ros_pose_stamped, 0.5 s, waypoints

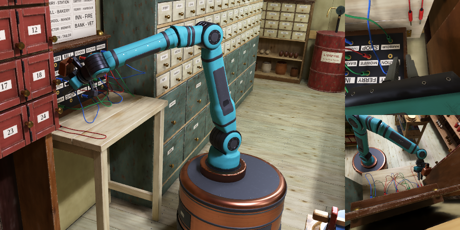R 661 557 172, 77 -6 -63, -5 99 -16, 18. Camera -355 1794 678, 35 -86 -36, -92 -39 4
pose: {position: {x: 0.6607, y: 0.5568, z: 0.1719}, orientation: {x: -0.057, y: 0.902, z: -0.060, w: 0.423}}
gripper: {position: 0.0182}

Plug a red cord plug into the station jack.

pose: {position: {x: 0.6633, y: 0.5802, z: 0.0399}, orientation: {x: -0.050, y: 0.904, z: 0.021, w: 0.423}}
gripper: {position: 0.0242}
